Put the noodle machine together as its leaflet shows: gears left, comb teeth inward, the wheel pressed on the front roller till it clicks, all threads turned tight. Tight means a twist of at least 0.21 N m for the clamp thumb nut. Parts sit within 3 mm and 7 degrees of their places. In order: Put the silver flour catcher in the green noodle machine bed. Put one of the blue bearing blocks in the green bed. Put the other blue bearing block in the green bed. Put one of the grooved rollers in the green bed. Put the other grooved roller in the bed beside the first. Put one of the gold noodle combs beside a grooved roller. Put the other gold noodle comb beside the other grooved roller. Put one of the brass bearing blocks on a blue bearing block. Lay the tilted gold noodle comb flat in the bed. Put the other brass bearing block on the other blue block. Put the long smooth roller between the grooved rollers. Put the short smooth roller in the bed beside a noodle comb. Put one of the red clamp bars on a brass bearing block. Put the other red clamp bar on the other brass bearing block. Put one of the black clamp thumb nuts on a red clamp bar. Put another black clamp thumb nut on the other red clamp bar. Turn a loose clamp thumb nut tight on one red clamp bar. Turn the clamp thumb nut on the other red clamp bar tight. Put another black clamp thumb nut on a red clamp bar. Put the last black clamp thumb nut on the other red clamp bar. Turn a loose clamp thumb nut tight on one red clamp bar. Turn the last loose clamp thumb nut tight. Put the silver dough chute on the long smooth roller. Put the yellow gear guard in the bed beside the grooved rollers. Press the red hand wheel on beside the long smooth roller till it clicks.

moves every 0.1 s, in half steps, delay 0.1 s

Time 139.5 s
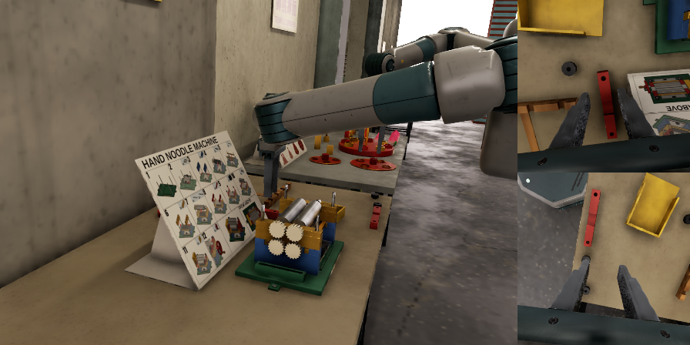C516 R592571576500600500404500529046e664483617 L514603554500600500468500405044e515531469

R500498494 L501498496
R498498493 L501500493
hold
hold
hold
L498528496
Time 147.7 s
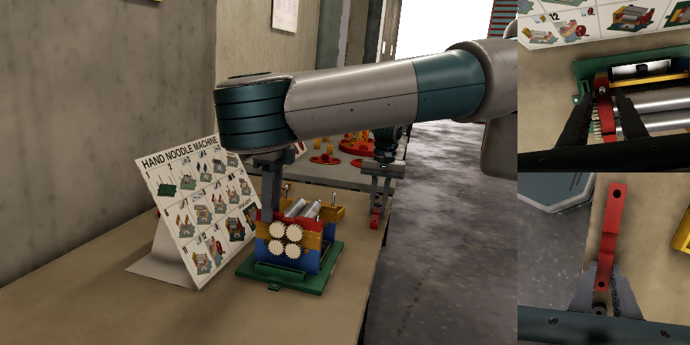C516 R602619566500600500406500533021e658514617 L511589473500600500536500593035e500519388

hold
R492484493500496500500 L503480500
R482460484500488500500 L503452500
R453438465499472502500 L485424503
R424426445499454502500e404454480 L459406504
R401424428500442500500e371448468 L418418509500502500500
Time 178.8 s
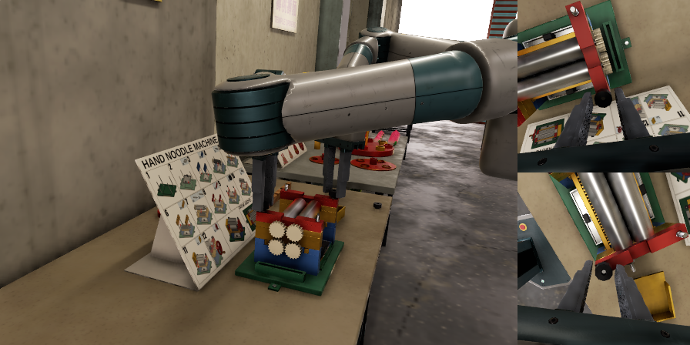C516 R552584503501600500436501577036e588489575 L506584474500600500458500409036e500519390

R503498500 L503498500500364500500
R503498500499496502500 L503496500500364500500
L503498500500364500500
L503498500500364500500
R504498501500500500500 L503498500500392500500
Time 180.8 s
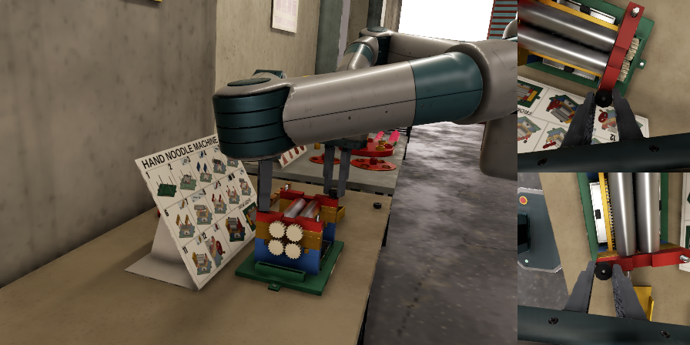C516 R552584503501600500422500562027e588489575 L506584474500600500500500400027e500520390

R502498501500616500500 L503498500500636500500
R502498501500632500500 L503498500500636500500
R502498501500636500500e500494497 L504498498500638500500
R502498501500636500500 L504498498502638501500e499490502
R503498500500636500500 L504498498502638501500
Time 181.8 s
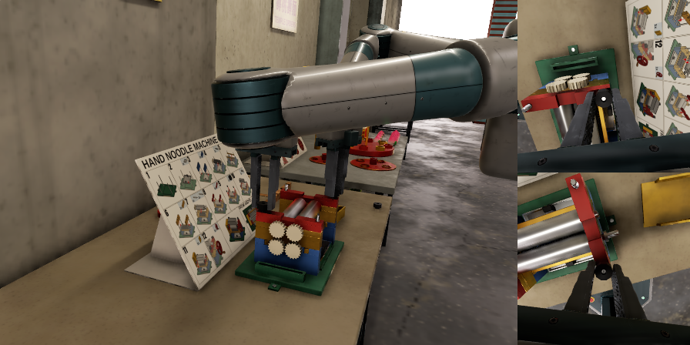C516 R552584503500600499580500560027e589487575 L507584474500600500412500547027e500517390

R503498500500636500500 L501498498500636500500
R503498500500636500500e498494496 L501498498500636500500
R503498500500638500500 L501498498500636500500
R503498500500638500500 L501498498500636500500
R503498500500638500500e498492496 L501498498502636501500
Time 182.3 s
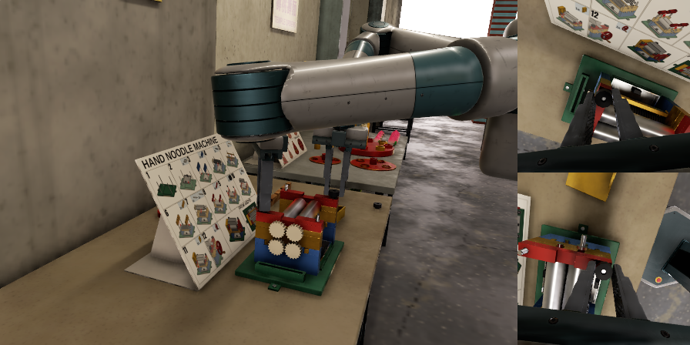C516 R552584503499600500592500461027e588485574 L507584474500600500495500600027e499514390

R503498500500636500500 L501498498502638501500
R503498500500636500500 L502498501502638501500e499490502
R503498500500636500500 L502498501500636500500
R503498500500638500500e500490497 L502498501500634500500
R503498500500638500500 L502498501500604500500
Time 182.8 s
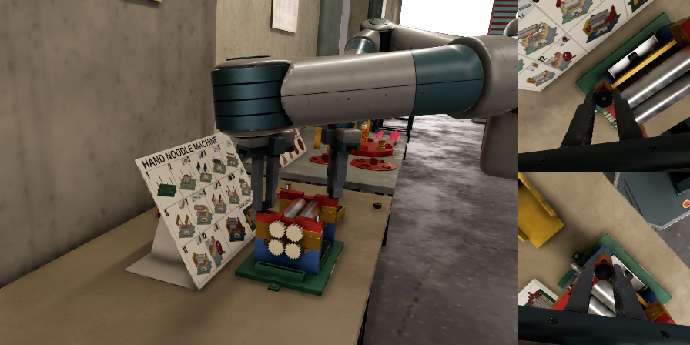C516 R552584503499600500514500401027e588484573 L507584474500600500584500555027e499513390

R501498498500636500500 L503498500500560500500
R501498498500638500500e498492496
R501498498500640500500
R501498498500642500500
R503498500500642500500e498488493
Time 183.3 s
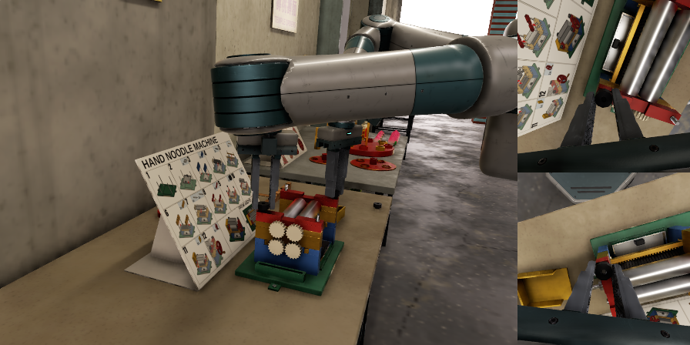C516 R552584503500600501421500438027e587481572 L506584474500600500599500512027e499512390

R503498500500614500500
R503498500500568500500
hold
hold
hold
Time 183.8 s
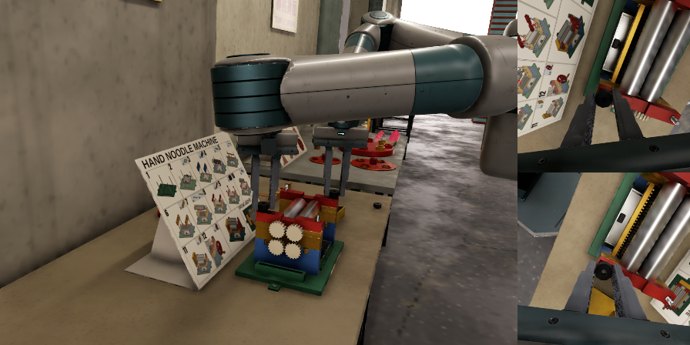C516 R552584503501600501400500506027e587479571 L506584474500600500599500512027e499512390

R503498500500500500510 L502498501500500500510
R503498500500496500509 L502498501500500500509
R503498500500484500500
R503498500500444500500
R502498501499402502500
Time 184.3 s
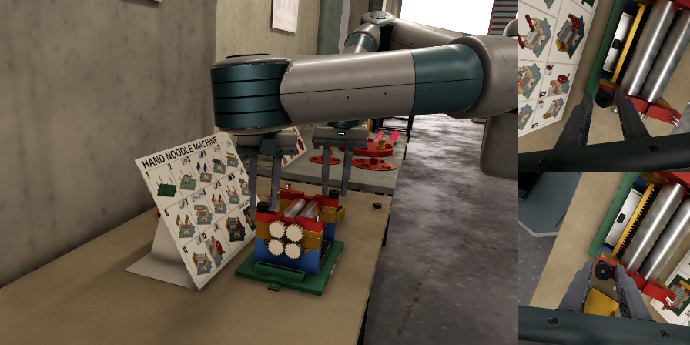C516 R552584503501600501400501503036e587479570 L506584474500600500599500512036e499512390

R503498503499370502500
R504498501499360502500e503510508
R504500501500360500500 L503496500500496500500
R503500500500362500500 L503496500500488500500
R503500500500362500500 L503496500500450500500
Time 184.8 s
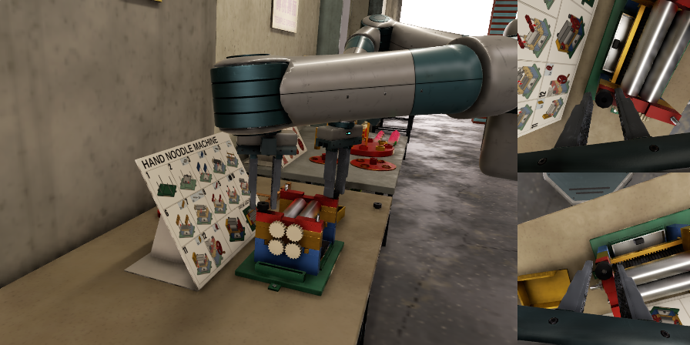C516 R552584503500600500434500425036e588481572 L506584474500600500599500512036e499512390

R502498501500362500500 L503498500500410500500e500502500
R502498501499364502500 L503498500500378500500
R503498500499364502500e502508504 L503498500500368500500
R504498501499364502500 L503498500500364500500
R503498500500362500500 L503498500499364502500
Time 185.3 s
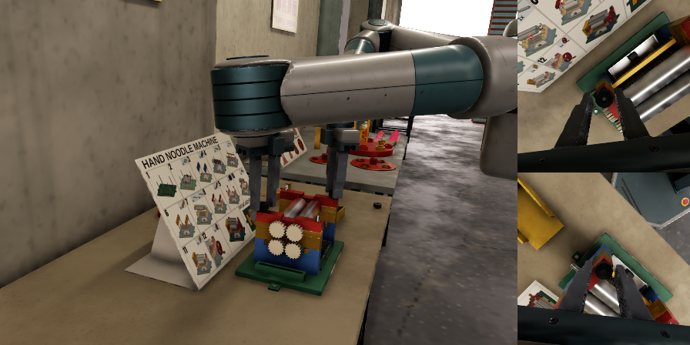C516 R552584503500600500531500405036e588484573 L506584474500600500572500569036e499513390

R503498500500364500500 L503498500500364500500e500504503
R503500500500364500500 L504498501500364500500
R502498501500364500500e500508503 L503498500500362500500
R503498500500362500500 L503498500500362500500
R503498500500362500500 L503498500500364500500
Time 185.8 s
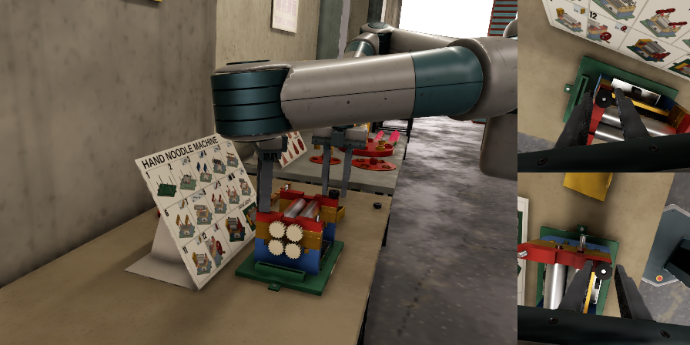C516 R552584503500600500598500478036e588486574 L506584474500600500477500597036e499514390

R503498500499364502500e502506504 L503498500500364500500
R502498501500364500500 L504498501500364500500
R502498501500364500500 L504498501500364500500e500506503
R503498500500364500500 L504498501500364500500
R503498500500364500500 L503496500500364500500
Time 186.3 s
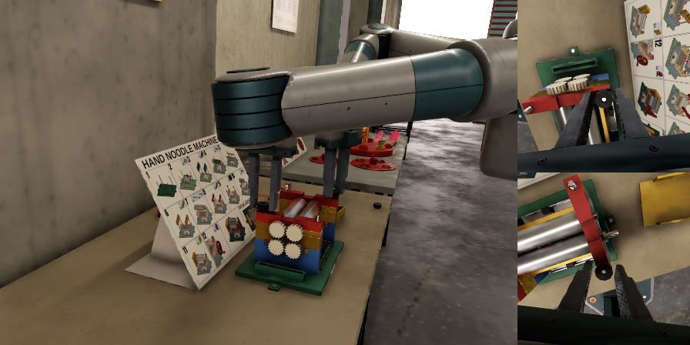C516 R552584503500600500568500573036e588487574 L507584474501600500405501530036e500517390

R504498501500364500500e500508503 L503498500500362500500
R503498500500364500500 L503498500499362502500
R503498500500362500500 L503498500499364502500
R503500500500362500500e498506499 L503498503500364500500e500506506
R503498500500368500500 L503498503500364500500
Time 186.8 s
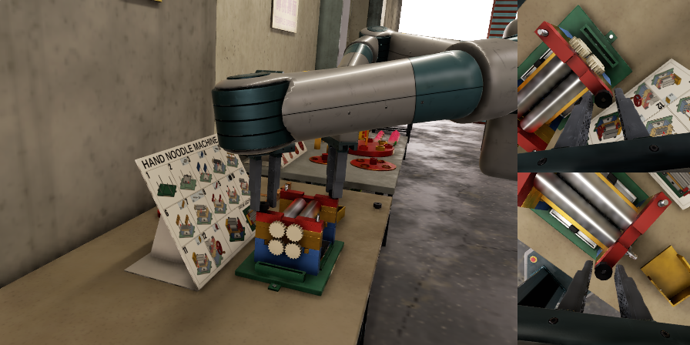C516 R552584503501600500472500596036e588489575 L506584474500600500425500433036e500519390

R503498500500406500500 L502498501500364500500
R503498500500450500500 L503498500500364500500
L503498500500364500500
L503498500500364500500e500506506
L503498500500364500500
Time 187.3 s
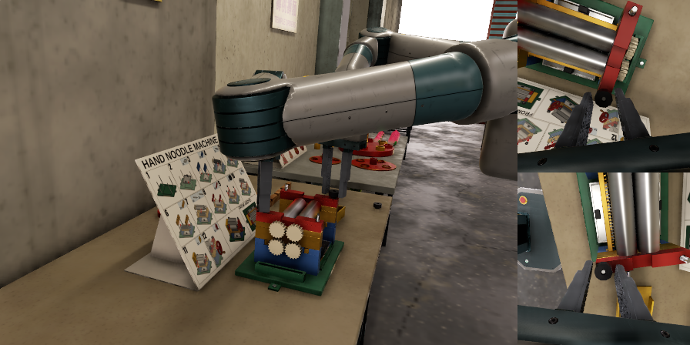C516 R552584503501600500421501561036e588490575 L506584474500600500519500402036e500521390

L503498500500364500500
L503498500500392500500
L503498500498436499500
hold
hold
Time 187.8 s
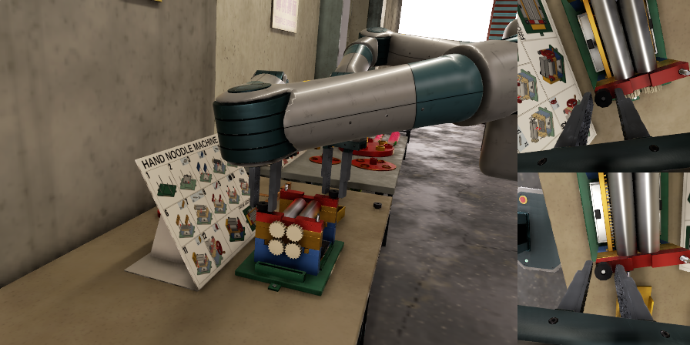C516 R552584503501600500421501561036e588490575 L506584474500600501587500451036e501522390

hold
R503498500499500502464 L503496500499500502464
L503496500500504503500
L504498501502516501500
L503498503500556500500
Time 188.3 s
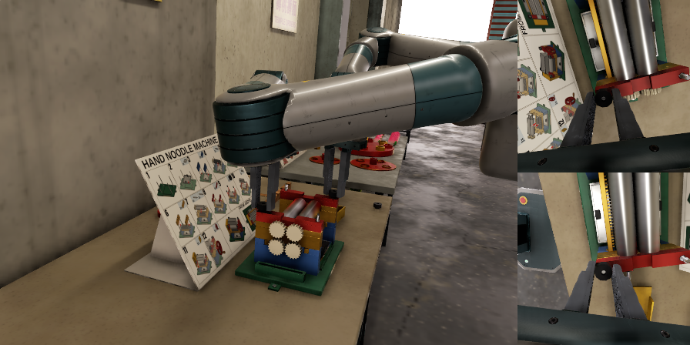C516 R552584503501600500421501561026e588490575 L506584474500600500588500453026e500522390

L504498501500598500500
L504498501500626500500e497488503
L504498501500636500500
R502498501500504500500 L504498501500638500500
R502498501500510500500 L504498501500638500500
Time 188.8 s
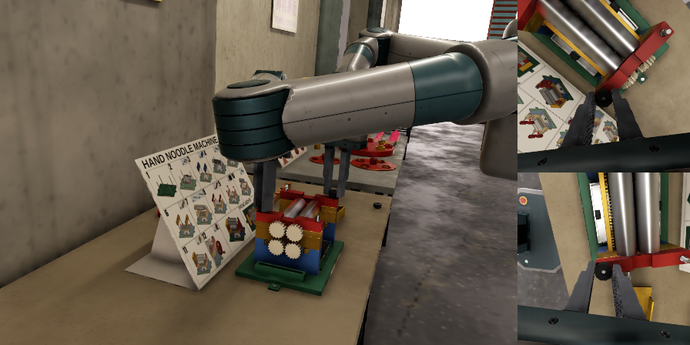C516 R552584503501600500421500561026e588490575 L506584474500600500539500408026e500521390

R502498501500544500500 L506498500500638500500
R502498501500586500500 L506498500500636500500
R502498501500620500500e500494497 L506498500500636500500e497486500
R503498503500634500500 L504498498500636500500
R504498501500638500500 L504498498500638500500
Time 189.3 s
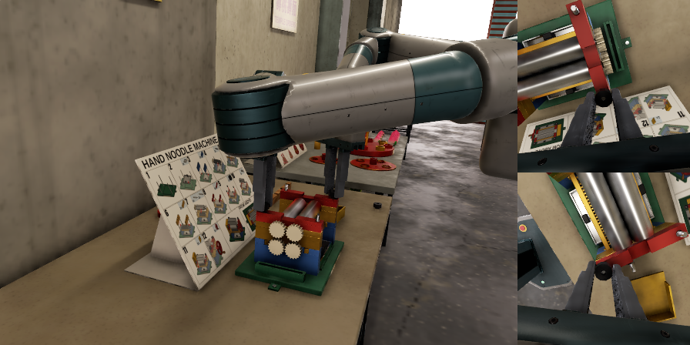C516 R552584503501600500453501588026e588489575 L506584475500600500441500419026e500519390

R504498501500638500500 L504498498500638500500
R504498501501638498500 L504498498500636500500
R504498501501636498500e498492496 L504498498500636500500
R503498500501636498500 L503498497500636500500
R503498500500636500500 L503498497500636500500e499490502
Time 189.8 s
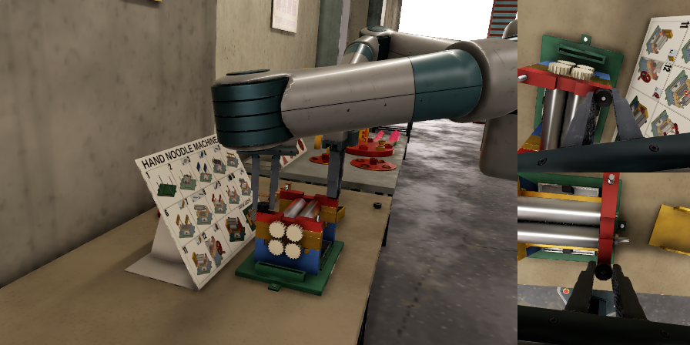C516 R552584503500600499552500585026e589488575 L506584475500600500400500509026e500517390

R503498500500636500500 L503498497500636500500
R503498500500636500500 L501498498500636500500
R503498500500636500500 L501498498500638500500
R503498500500638500500e498494496 L501498498500638500500e497490503
R503498500500638500500 L501498498499636502500
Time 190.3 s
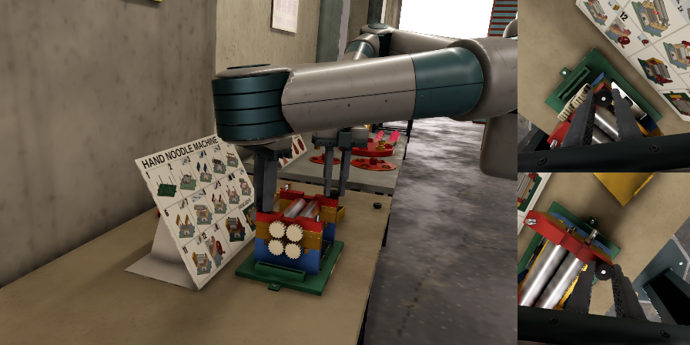C516 R552584503500600499600500500026e589487575 L507584474500600500457500590026e499516390

R501498498500638500500 L501498498500636500500
R501498498500636500500e498490496 L500498500500636500500
R501498498500636500500 L500498500502636501500
R501498498500636500500 L500498500502636501500
R501498498500636500500 L502498501502636501500e499492502
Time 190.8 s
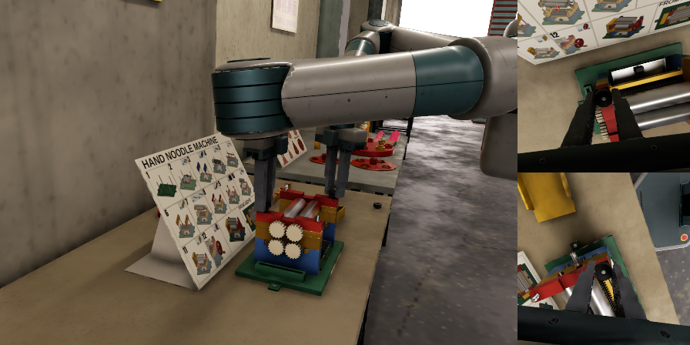C516 R552584503500600500551500414026e588484573 L507584474500600500556500583026e499514390

R501498498500636500500 L502498501500634500500
R500498500500638500500e497492492 L502498501500600500500
R500498500500638500500 L502498501500556500500
R500498500500638500500
R500498500502640501500
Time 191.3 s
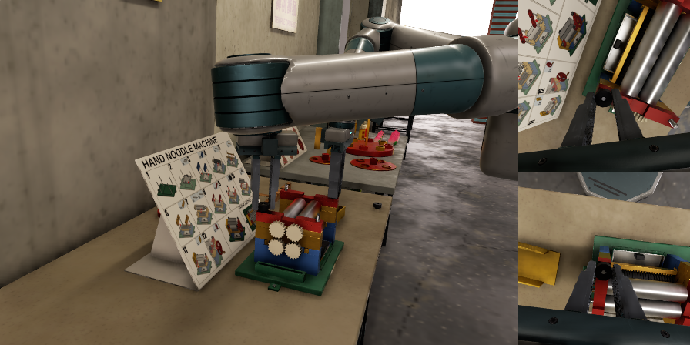C516 R552584503500600500452500412026e588483572 L507584474500600500599500514026e499512390

R500498500502642501500e497488492
R502498501500642500500
R502498501500610500500
R502498501500562500500
hold
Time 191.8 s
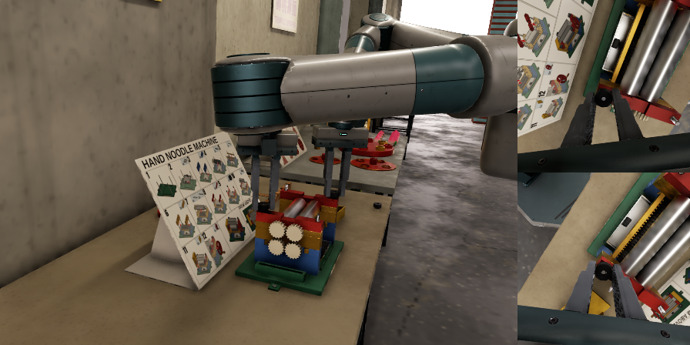C516 R552584503500600500400500496026e587481571 L507584474500600500599500512026e499512390

R502498501500506500500
hold
hold
R502498501500496500510 L502498501500500500510
R502498501500484500500
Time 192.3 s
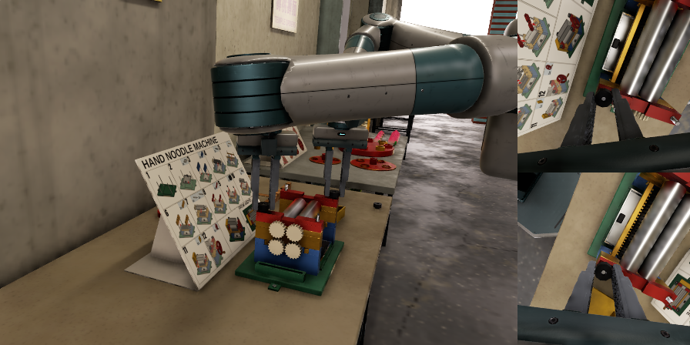C516 R552584503500600500400500506026e587480571 L507584474500600500599500512026e499512390

R503498500500446500500
R504498501500404500500e498506499
R506498500500374500500
R504498501500364500500
R503498500500362500500 L503496500500496500500
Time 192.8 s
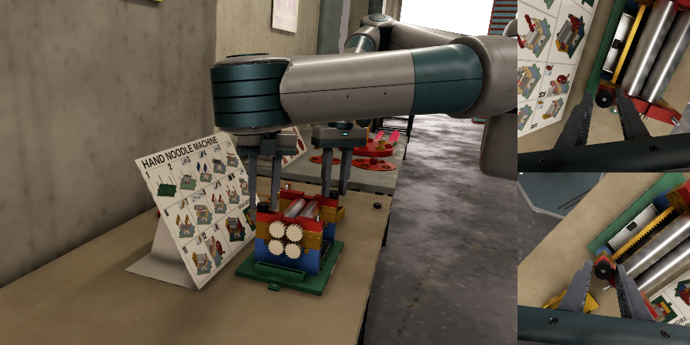C516 R552584503500600501408501460036e587481571 L506584474500600500599500512036e499512390

R503500500499362502500 L503498500500490500500
R503500500499362502500e503510508 L503498500500458500500
R504498501499362502500 L503498500500416500500
R503498500500362500500 L503496500499382502500e499502504
R503498500500362500500 L503496500499368502500
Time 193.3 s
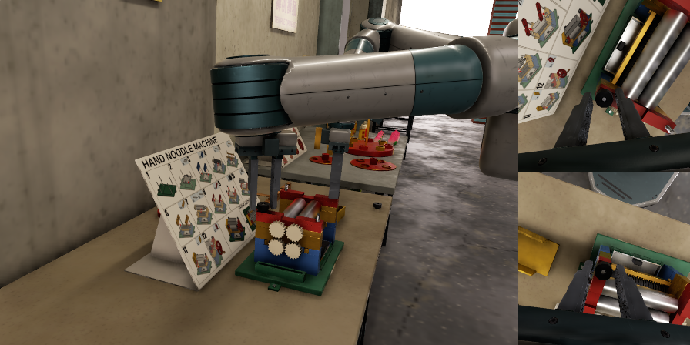C516 R552584503500600500489500401036e588483573 L506584474501600500594500534036e499513390

R502498501500362500500 L504498501500364500500
R503498503500362500500e500510503 L504498501500362500500
R503498503500362500500 L503498500500362500500
R503498500500362500500 L503498500500362500500
R503498500500362500500e500510503 L503498500500362500500
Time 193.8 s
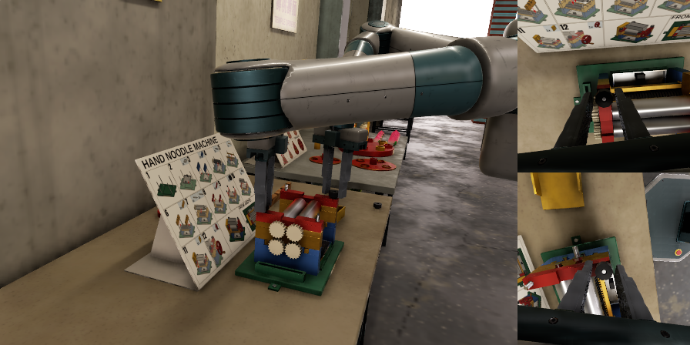C516 R552584503500600500580500440036e588485574 L506584474500600500521500598036e499514390

R503498500499362502500 L503498500500362500500e500504503
R503498500499362502500 L502498501500362500500
R503498500500362500500 L503498503500362500500
R503500500500362500500e497508497 L504498501499362502500
R503500500500362500500 L503498500499362502500
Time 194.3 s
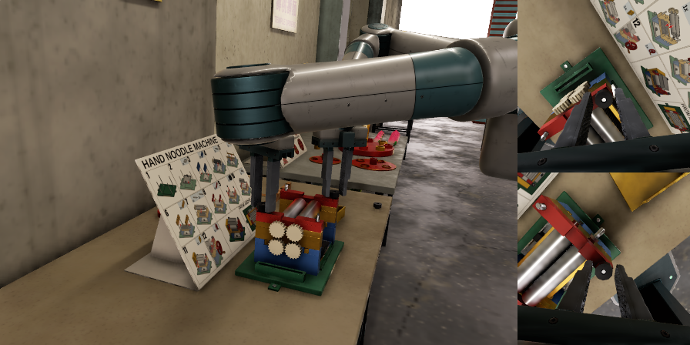C516 R552584503500600499592500540036e589487575 L506584474501600500426500567036e499516390

R503500500500370500500 L503498500500362500500
R503498500500410500500 L503498500500362500500
R503498500500454500500 L503496500500362500500e500504503
L504498501499362502500
L503498503499362502500
